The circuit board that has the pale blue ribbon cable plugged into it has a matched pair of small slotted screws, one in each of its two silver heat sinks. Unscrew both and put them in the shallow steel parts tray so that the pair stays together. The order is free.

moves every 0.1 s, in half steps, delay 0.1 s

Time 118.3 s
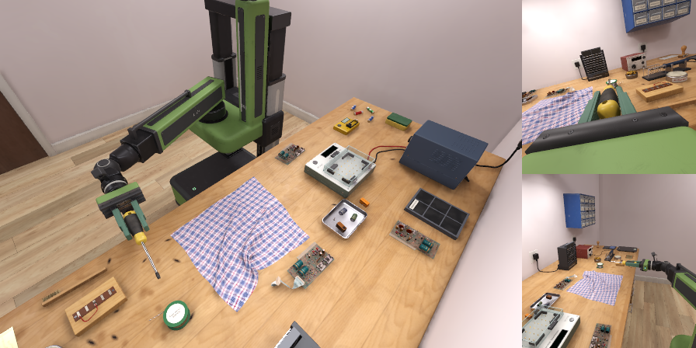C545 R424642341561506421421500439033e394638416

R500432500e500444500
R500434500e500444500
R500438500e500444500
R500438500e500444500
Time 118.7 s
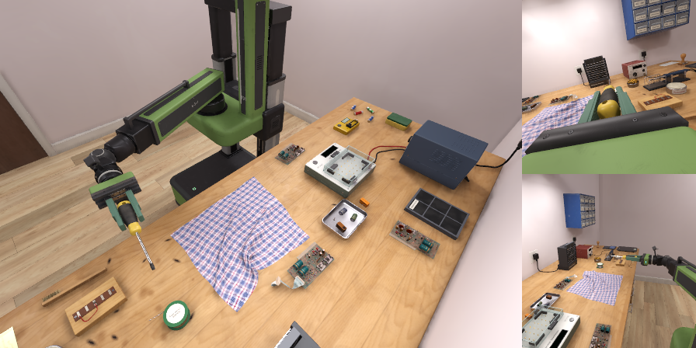C545 R424631341561504421421500439033e394628416

R500438500e500444500
R500438500e500444500
R500438500e500444500
R500438500e500444500
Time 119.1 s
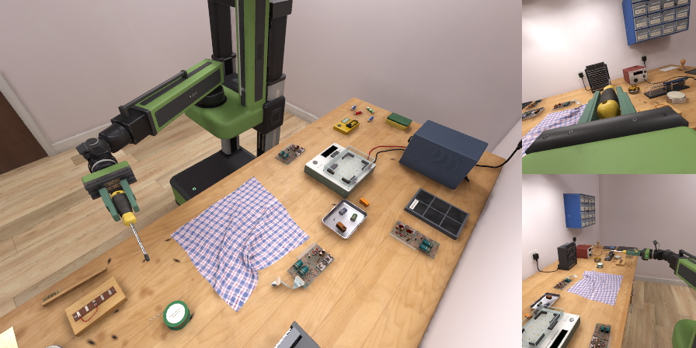C545 R424620341561504421421500439033e394616416

R500438500e500444500
R500436500e500444500
R500440500e500444500
R500438500e500444500
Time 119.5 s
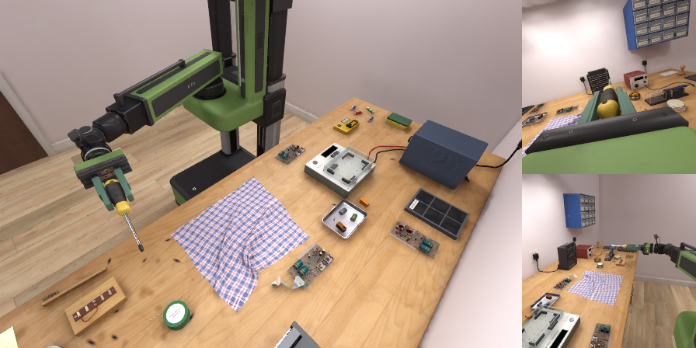C545 R424611341561504421421500439033e394608416

R500438500e500444500
R500436500e500444500
R500436500e500444500
R500440500e500444500
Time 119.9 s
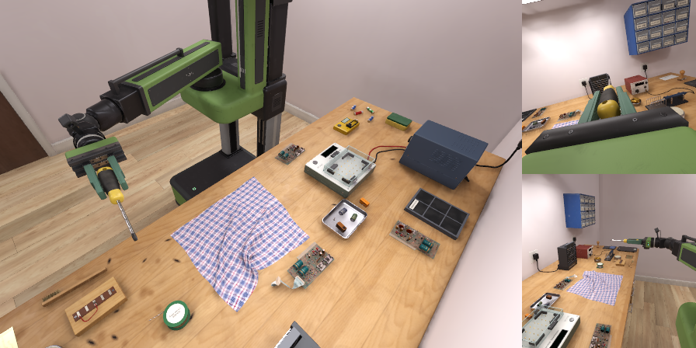C545 R424601341561504421421500439033e394598416

R500440500e500444500
R500440500e500444500
R500436500e500444500
R500436500e499444499
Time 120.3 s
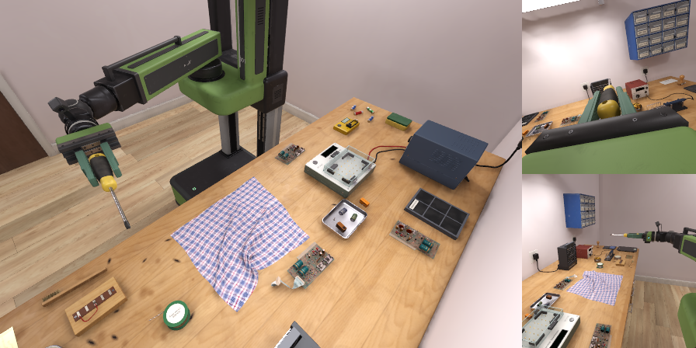C545 R424590341561505421421500439033e394586416

R499438501e499444499
R499438501e499444499
R500438500e499444499
R500438500e499444499
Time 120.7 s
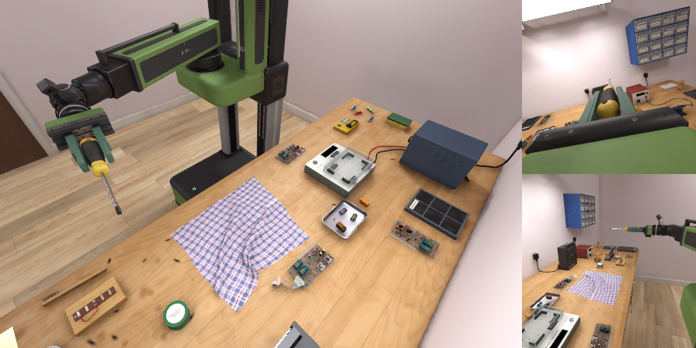C545 R424581341561505421421500439033e394578417

R500440500e499444499
R499440499e499444499
R499438499e499444499
R500438500e499444499
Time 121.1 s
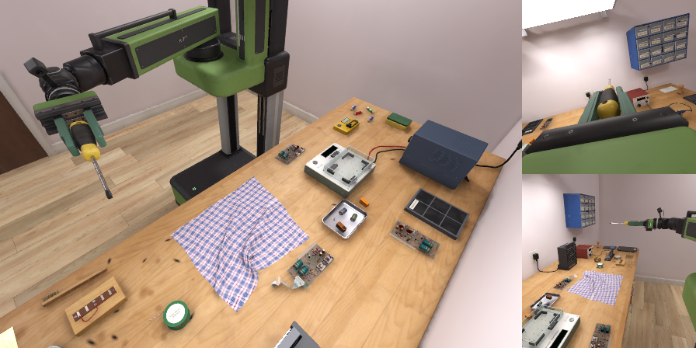C545 R424570341561505421421500439033e393566416

R500438500e500444500
R500442500e500444500
R500448500e500444500
R500458500e500452500
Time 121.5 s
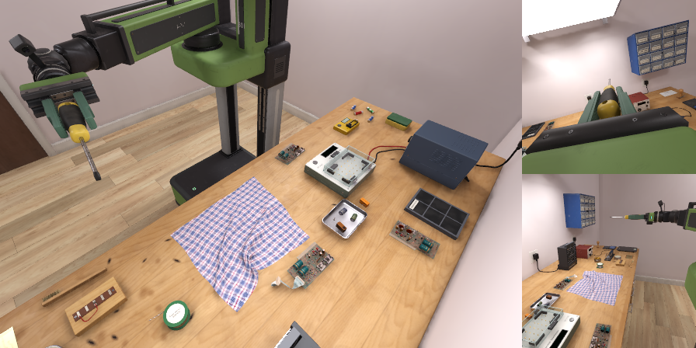C545 R424561341561505421421500439033e393558416

R500466500e500464500
R500476500e500476500
R500484500
hold
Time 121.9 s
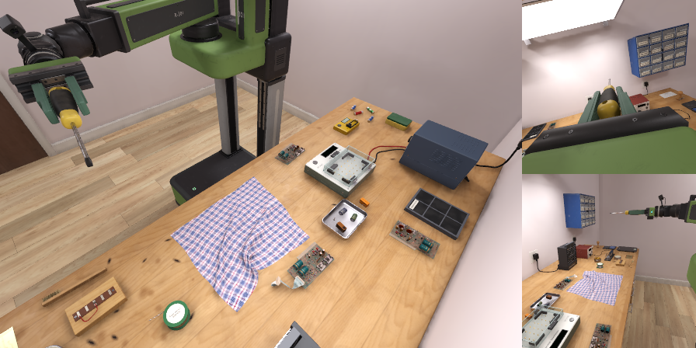C545 R424555341561506421421500439033e394551416

hold
hold
R518510492504494501500
R542524484511490502500
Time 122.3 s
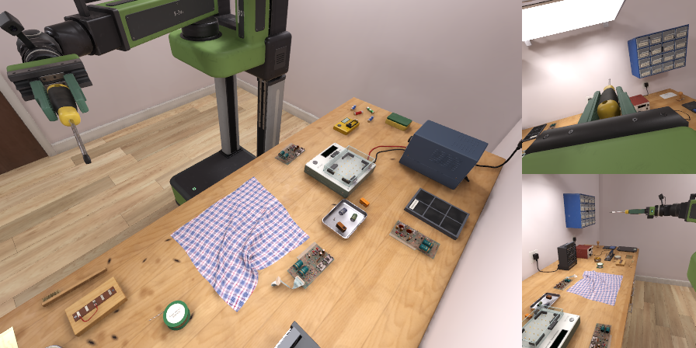C545 R424555340561506421421500439033e394550416

R574544470520482505500
R598558465527478509500
R609568465532476510500
R612572468533476512500
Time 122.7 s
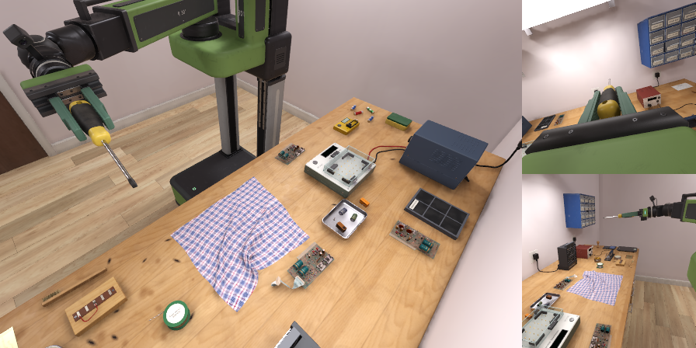C545 R439563335570519431429507430033e401550405

R611572472533478514500
R608572475533478514500
R607570479533480517500
R604570482533480517500
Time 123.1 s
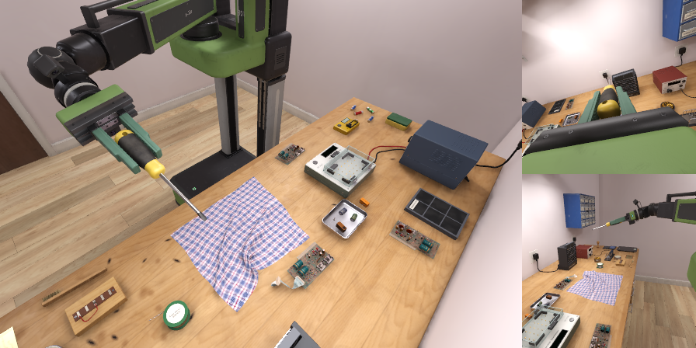C545 R456574331575535444437515424033e410550394

R601568485532482519500
R599568488532484521500
R596566491531486523500
R595564492531488523500
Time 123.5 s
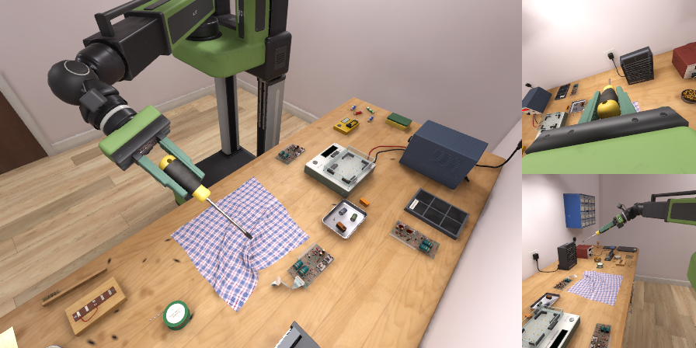C545 R474586328575553461443523421033e424550381

R592560495529490524500
R590558497528490526500
R588556497526492527500
R586554498525494529500
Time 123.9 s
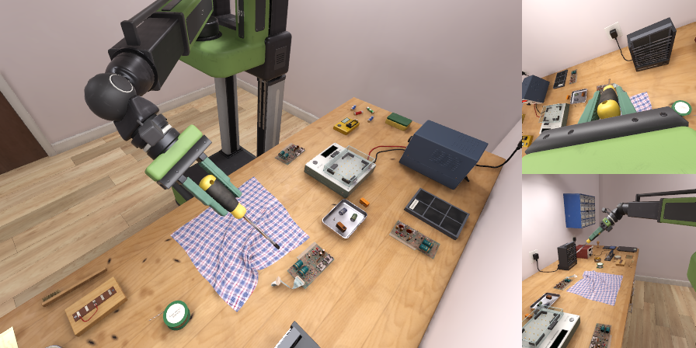C545 R490597327568569476444528422033e442550370

R583550498522496529500
R582546500521496530500
R579544500521496530500
R578542501520498532500
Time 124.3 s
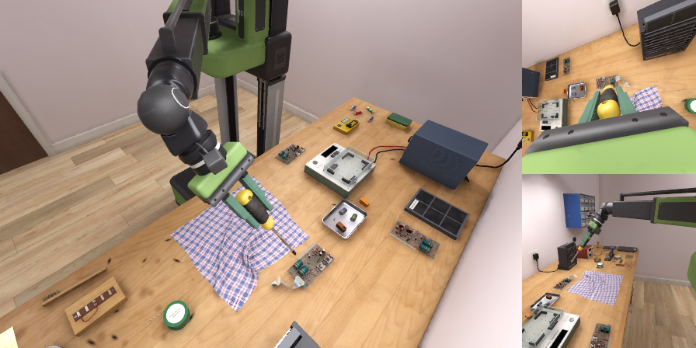C545 R505606327555583488441529424033e462550361

R578538501517500532500
R578534501514502532500
R578530501513502533500
R576526500510502534500
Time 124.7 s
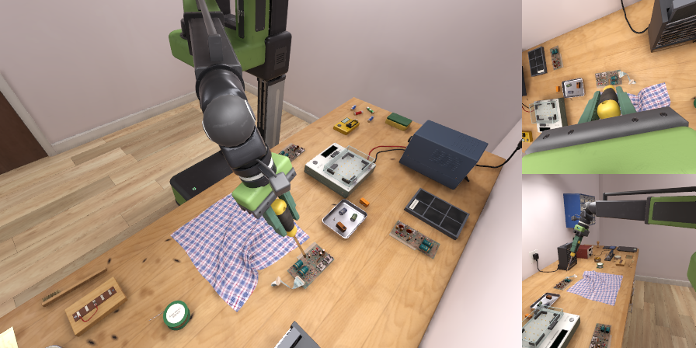C545 R518612327538592497436524427033e484550354

R576522500507504534500
R577518503504504534500
R578514504503506535500
R578510504501506534500
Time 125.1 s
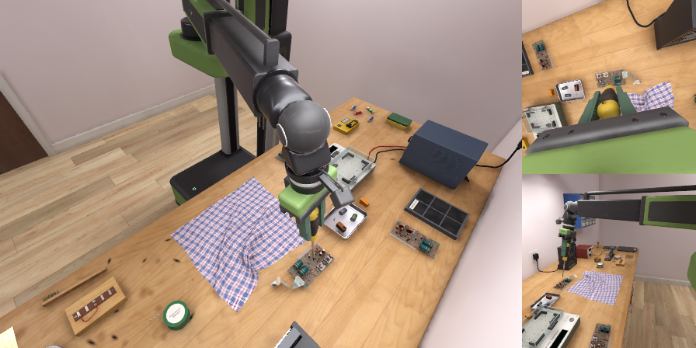C545 R532616327518598501431514429033e507550350

R568506503500506530500
R552502502498504523500
R531500502
R514498499
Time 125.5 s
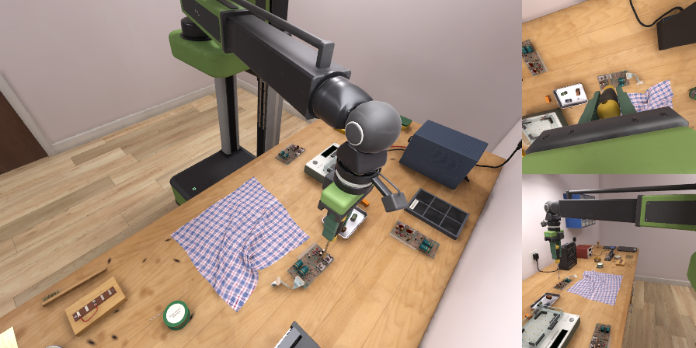C545 R543617328501600501427501432033e529550350

hold
hold
hold
R497500500
R497500500500494500500
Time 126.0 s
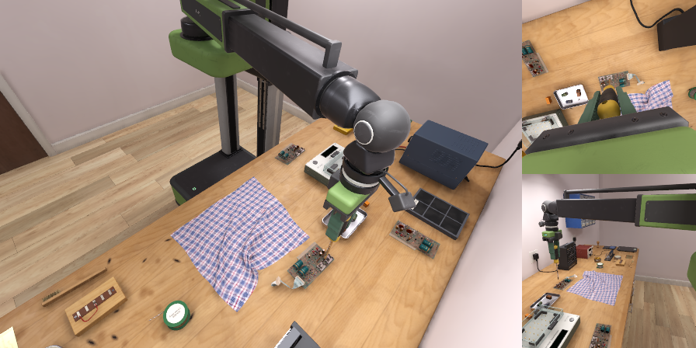C545 R544617328500600500427501432033e532550350

R499500501500458500500
R500500500500416500500
R500500500500386500500
R500500500500374500500
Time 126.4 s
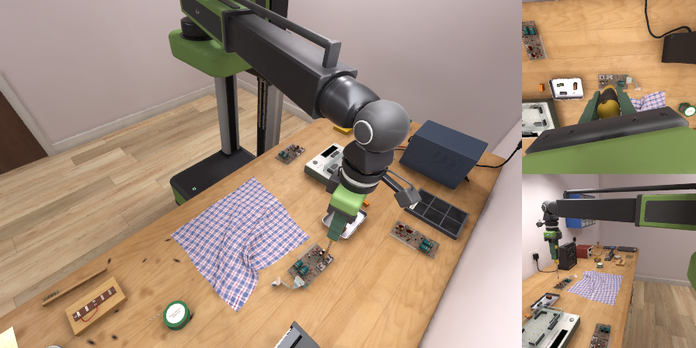C545 R544617328500600500450500413033e532550350

R500500500500372500500
R500500503500372500500
R499500501500372500500
R499500501500370500500
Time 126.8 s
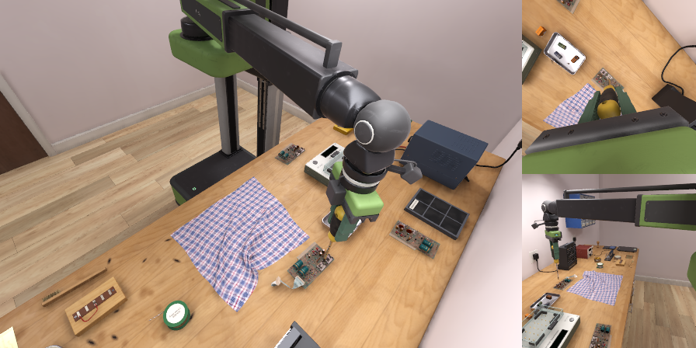C545 R544617328500600500524500403033e532550350

R500500500500370500500
R500500500500370500500
R499500501500370500500
R497500500500370500500
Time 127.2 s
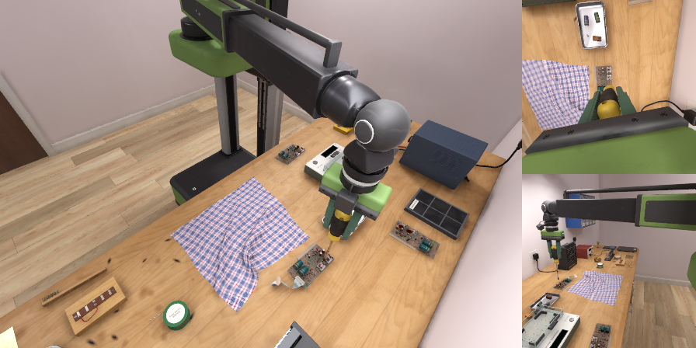C545 R544617328500600500585500447033e532550350

R496500496501370499500
R496500496501372499500
R499500499500372500500
R501500499500378500500
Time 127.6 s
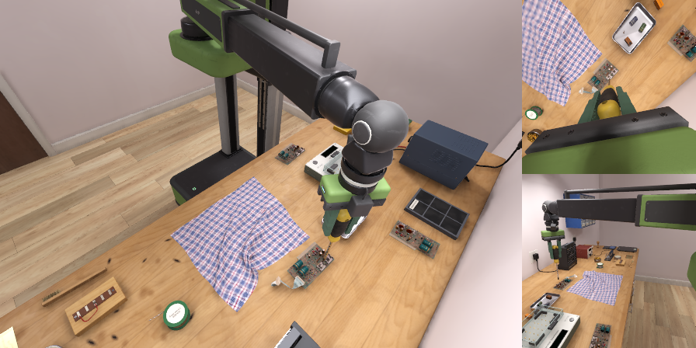C545 R543617328500600501598500522033e531550350

R501500499500412500500
R500500500500454500500
hold
hold
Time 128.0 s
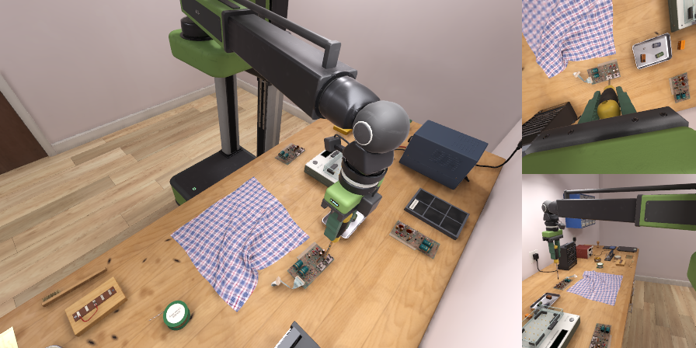C545 R543617328500600500577500564033e532550350

R500500500
hold
R500500497500500500500
hold
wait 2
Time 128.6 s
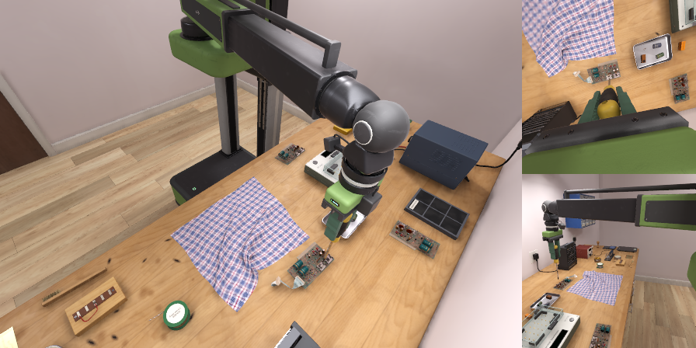C545 R543617328500600500576500565033e532550350

hold
R500510500e500512500
R500526500e500526500
R500540500e500540500
R500542500e500542500
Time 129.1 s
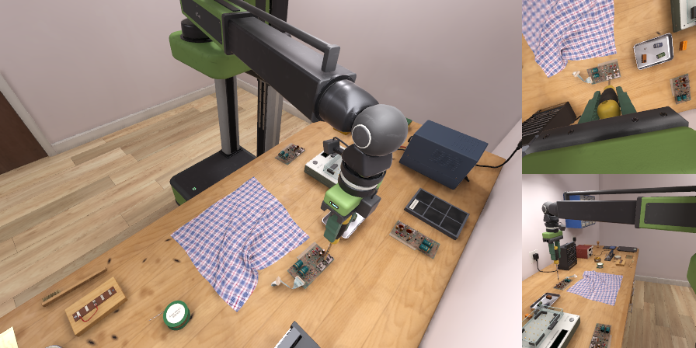C545 R543620328500600500576500565033e532552350

R500530500e500530500
hold
hold
hold
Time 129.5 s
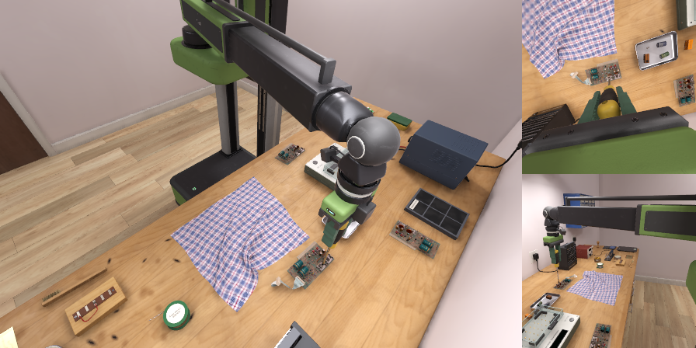C545 R543624328500600500576500565033e532557350

hold
R500502497501456501500
R500502497501410501500
R499502499500376500500
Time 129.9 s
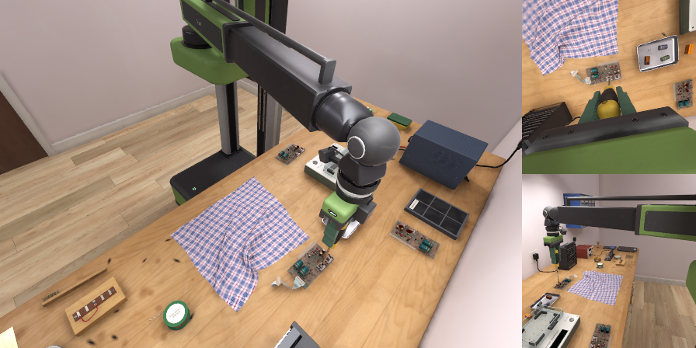C545 R543624328500600500561500579033e532557350

R499502499500374500500
R499502499500410500500
R500502497501452501500
hold
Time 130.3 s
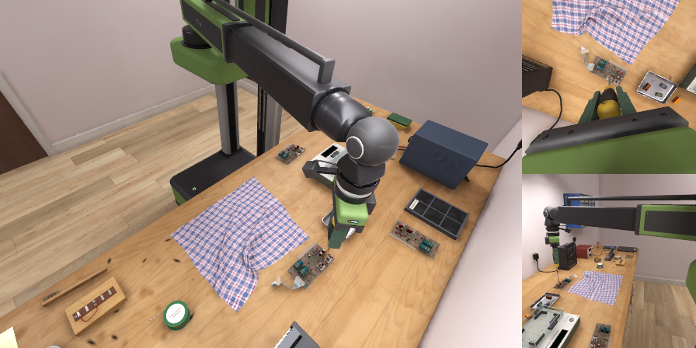C545 R543624328501600500508500600033e531557350

hold
hold
hold
hold
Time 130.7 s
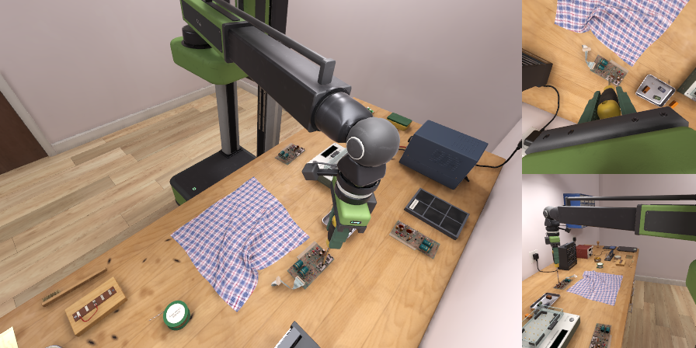C545 R543624327501600500507500600033e531557349

hold
hold
hold
hold
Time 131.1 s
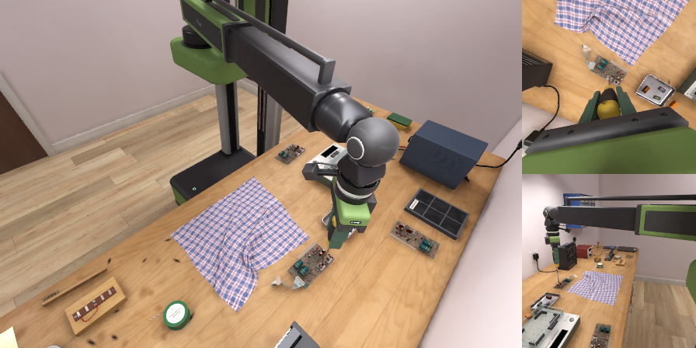C545 R543624327501600500507500600033e531557349

hold
hold
R503502500500458503500
R503502500500418503500
R499502499500386500500
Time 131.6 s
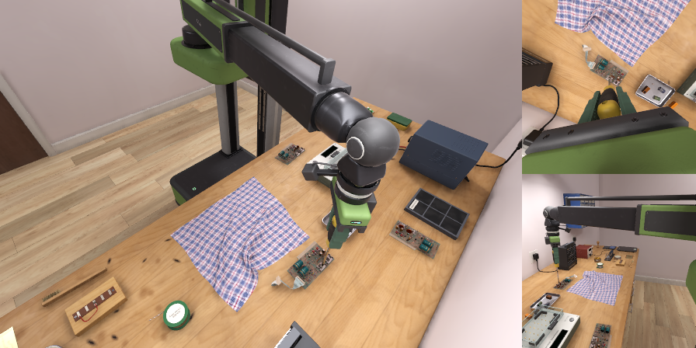C545 R543624327501600500502500600033e531557349

R499502499500378500500
R497502500500376500500
R501502499500374503500
R501502499500374503500
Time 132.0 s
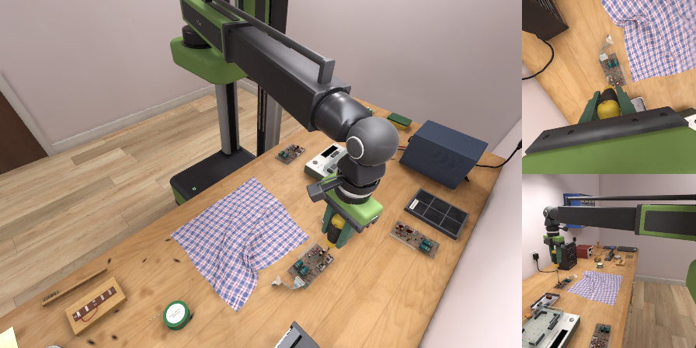C545 R543624328501600500438501578033e531557350

R500504497501374501500
R500504497501374501500
R500504497501382501500
R500502497501416501500
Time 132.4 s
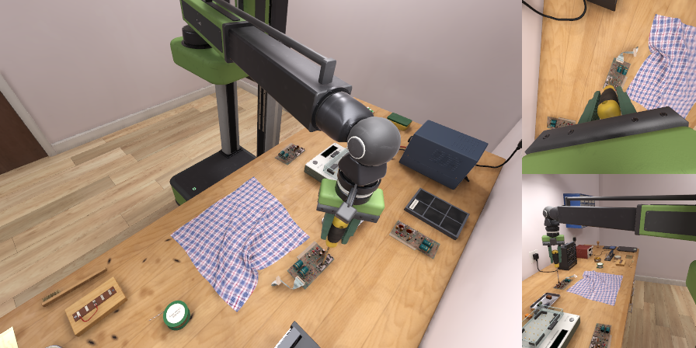C545 R543624328501600500401501516033e532557349

R499502499500456500500
R499502499500484500500
hold
hold
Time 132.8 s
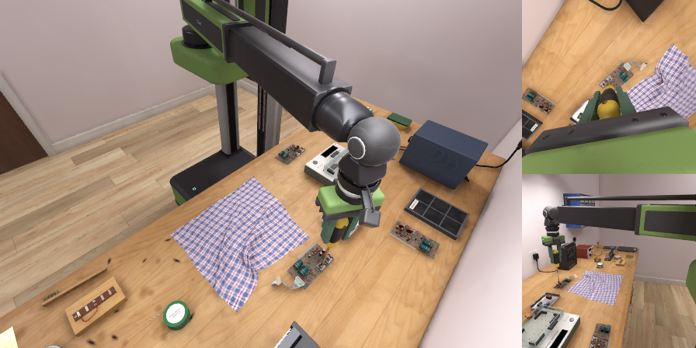C545 R543624328501600500402501479033e532557350

hold
R499494499e503492500
R499484499e503482500
R499476499e503474500
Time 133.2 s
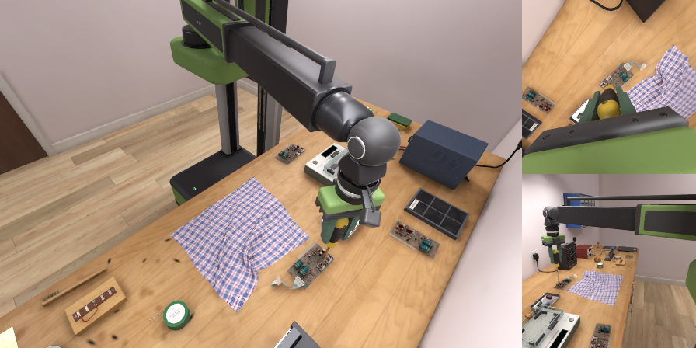C545 R543624328500600500402500479033e532557350

R499476501e503478500
hold
hold
hold
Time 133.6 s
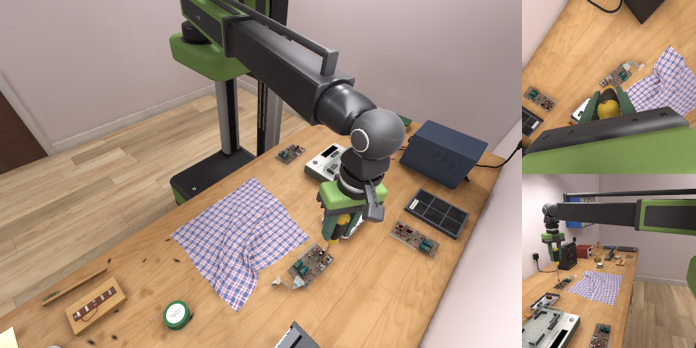C545 R543621328500600500402500479033e532553350

R503500500
R504500501500506500500
R503500500500544500500
R500500500500586500500
R500500500500616500500
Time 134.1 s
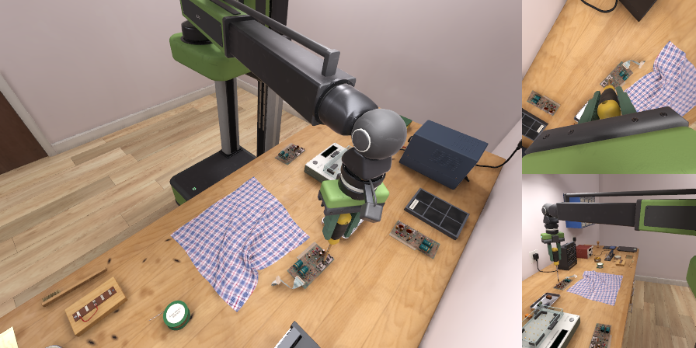C545 R544620328500600500400500500033e532553350

R500500500500626500500
R500500497501630501500
R499500499501630501500
R497500500500630500500
